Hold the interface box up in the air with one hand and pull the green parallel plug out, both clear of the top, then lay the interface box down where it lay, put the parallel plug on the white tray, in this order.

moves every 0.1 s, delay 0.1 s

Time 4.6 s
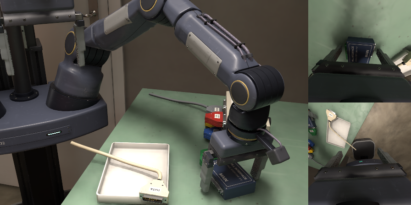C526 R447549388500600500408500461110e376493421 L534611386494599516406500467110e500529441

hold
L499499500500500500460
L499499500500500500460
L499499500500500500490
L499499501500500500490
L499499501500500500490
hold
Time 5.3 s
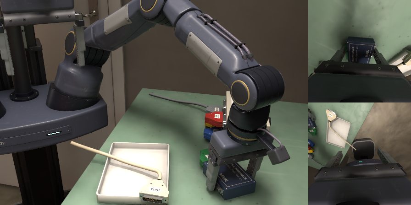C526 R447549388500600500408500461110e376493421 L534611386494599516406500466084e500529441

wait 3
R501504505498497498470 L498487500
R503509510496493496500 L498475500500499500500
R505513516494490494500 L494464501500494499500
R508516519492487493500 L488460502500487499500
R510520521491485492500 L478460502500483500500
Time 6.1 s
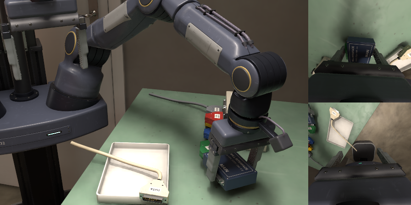C526 R449553391505600495411502454100e373491423 L534603386494599516407500463084e499525442

R512521521491485492500 L469466502500482500500
R514521518491485492500 L461476503500481500500
R517521516491485491500 L456485503500481500500
R521521511491484491500 L453490503501481501500
R524520506491484492500 L452493503501482501500e487482512
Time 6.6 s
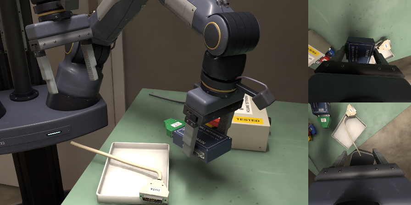C526 R457564401522596483428504431080e369489427 L517589387489599513424500435084e491511449

R525517499491486492500 L455494503500483500500
R523513495492487492500 L460494504500484500500
R519509492494490494500 L467495503500487501500
R514505493496493496500 L476496502500491501500
R507502496497496497500 L487497502500495500500
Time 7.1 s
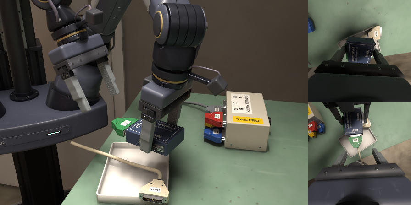C526 R469572401540589477448501415080e374491426 L496586389486599509447500415084e484503455

L494498501
hold
R499499500
hold
hold
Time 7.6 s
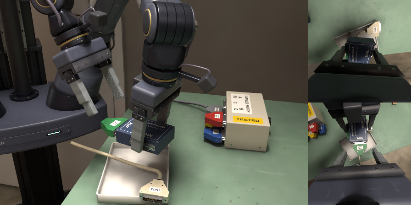C526 R471573399543587476451500413080e375491425 L492586389485599509451500413084e483502455

R498499501
hold
hold
hold
R502507498
R506515496501500501500
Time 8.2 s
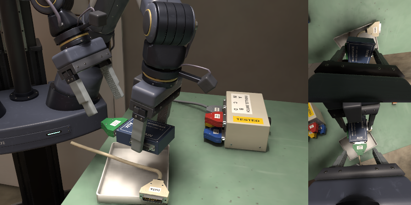C526 R471573399543587476451500413080e375491425 L492586389485599509451500413084e483502455

R509521494
R511522494
R508517495
R504511497
hold
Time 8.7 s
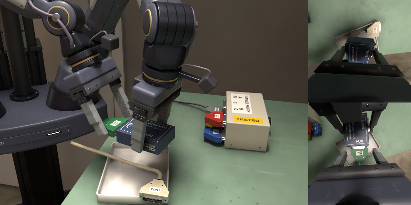C526 R476583396541588477451500413080e383495422 L492586389485599509451500413084e483502455

R500501500
hold
R499499500500500500460
R499499500500500500460
R499499501500500500460
hold
R498499501500500500460
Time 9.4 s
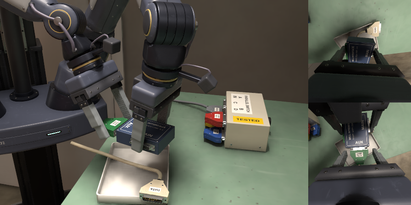C526 R477584396542588477451500413072e384496422 L492586389485599509451500413084e483502455

R498499500500500500460
R499499500500500500490
R499499500500500500490
R499499500500500500490
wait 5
R497499501500500501500 L501499500
R495499502 L503499499499500498500
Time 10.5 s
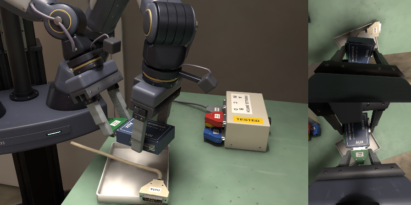C526 R477584396541588477451500413054e384496422 L492586389485599509451500413084e483502455

R494500503501496502500 L505499498
R492499504502493503500 L507499498498500497500
R493500504502497503500 L507499497
R493500505501505502500
R493500506501510502500
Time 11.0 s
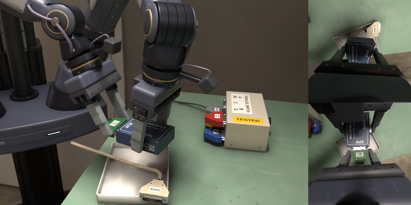C526 R476584396541589480455501411054e383496420 L492586388485598508451500413084e483502455

R493499506501510502500
R493500504501503502500
R496498502500495501500
R498499500500494500500 L499498500500500499500
hold
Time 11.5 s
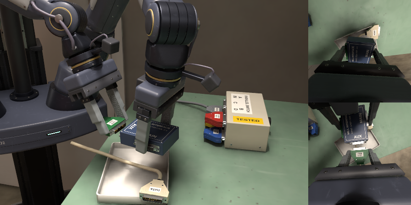C526 R475584397538590477449500414054e384495422 L494586388487599507451500413084e483502455

hold
hold
hold
R490500506500499500500 L501499500500501500500
R482500511500497500500 L503500500500502500500
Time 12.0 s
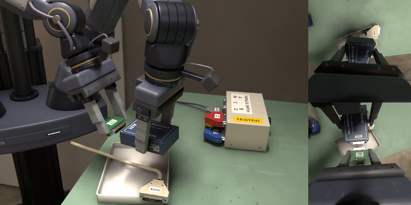C526 R475584397539590478451500413054e383496422 L495586388488599507451500413084e483502455

R482500512500492500500 L507500501500504500500
R488500510500486500500 L511500501500506500500
R493502510500482500500 L517501499500508500500
R496504511500480499500 L519501499500509500500
R502504510501480499500 L521501500500509500500
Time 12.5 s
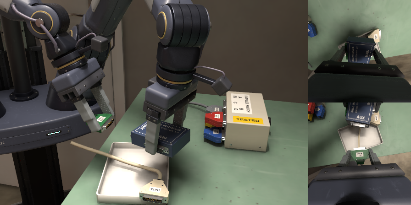C526 R468585403543590487471500404054e376494419 L501587387488599508442500418084e485504454

R506504509501480499500 L523501500500510500500
R510504506500481500500 L523502500501510500500
R511504505500480499500 L523501500501510500500
R510504504501480499500 L522501499500510500500
R510504503501480499500 L523502499500510500500
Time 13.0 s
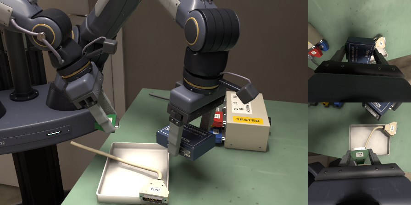C526 R473588406545589504507501400054e376500408 L513588387490599511428501430084e489509451

R510504503500480499500 L522503499500510500500
R510504503500480499500 L522504500500511500500
R509504503500480499500 L521506500500511500500
R509504503500480499500 L521510500500510500500
R508505504500481499500 L518512500500510500500
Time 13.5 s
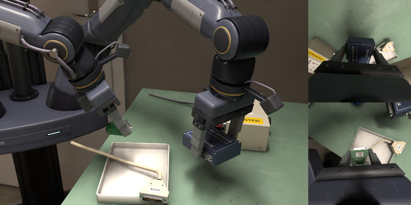C526 R478590408542589521543501410054e379511396 L525591386492599513416500445084e494515447

R508506504500481499500 L516515500500510500500
R508506503500480499500 L513517500500510500500
R507506502500480499500 L510519500501510500500
R507506503500480500500 L506520500501509500500
R507507503500481500500 L503520500500507500500
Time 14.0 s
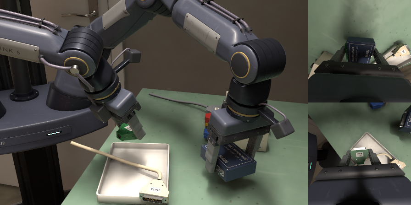C526 R483594409532588535572501431054e387522390 L533601386493599515408500462084e498523443

R507507503500481499500 L501519501500505500500
R506507502501481499500 L500517501500502500500
R505507502501482499500 L499513500
R504507503500483499500 L499508501
R503505502500486499500 L498504501
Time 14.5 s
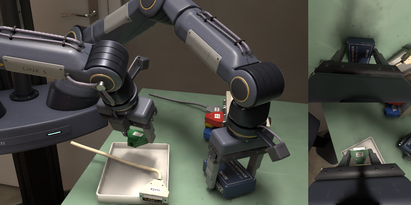C526 R487598410519587545591500459054e397534389 L534610386494599516406500467084e500528442

R502503501500490500500 L498503501500500500526
hold
hold
hold
hold
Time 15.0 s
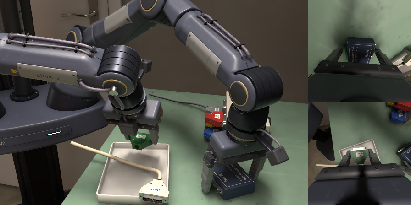C526 R488599410514587546596500471054e402538391 L534612386494599516406500467109e500528441

hold
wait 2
R499505501 L499491500
R499512501500499499500 L499482500
R499518500 L499474501
R499520500 L498468501
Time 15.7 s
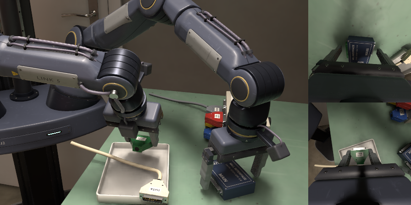C526 R488602410514587546596500471054e402539390 L534609386494599516406500467110e500527442

R499517501 L499466500
R499513501499500500500 L499467500
R499508500 L499473501
R499504501 L498481501
L498489501
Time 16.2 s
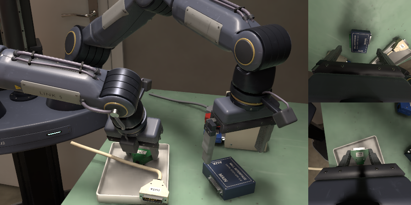C526 R488610410514588546596500471054e403543390 L534593386494599515406500467110e498522443

hold
L499499501
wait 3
R498500500500500500514
hold
hold
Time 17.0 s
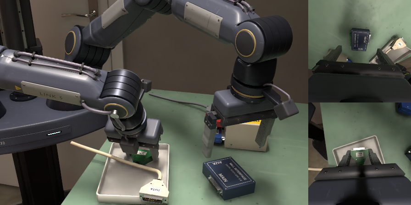C526 R488611410514588546596500471054e403543390 L534590386494599516406500467110e497522443

hold
R499499501
hold
R498493498
R497483493
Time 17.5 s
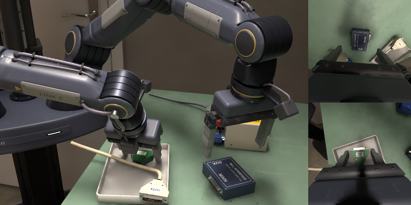C526 R488611410514588546596500471068e403543389 L534591386494599516406500467110e497522443

R496470490
R495460489
R495459490e496489502
R496466492
R497477495
